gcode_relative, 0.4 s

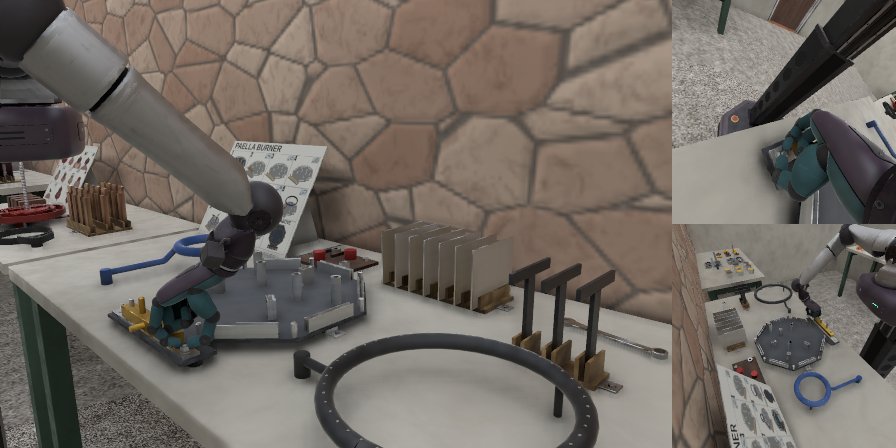R 256 -266 844, 0 0 -100, -85 53 0, 2, tips 18 34 106, 18 57 108, 7 45 63, -10 42 56, -22 41 51. Base. Camera 157 -1024 1189, 41 89 -22, 91 -42 -2

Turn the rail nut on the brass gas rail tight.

G91 G1 X-0.8 Y0.2 Z0.0 A0.0 B0.1 C2.5 S0.0
M100 (thumb) -0.9 -14.2 8.5
M100 (index) -3.2 13.8 9.8
M100 (ring) 0.2 0.6 -0.2
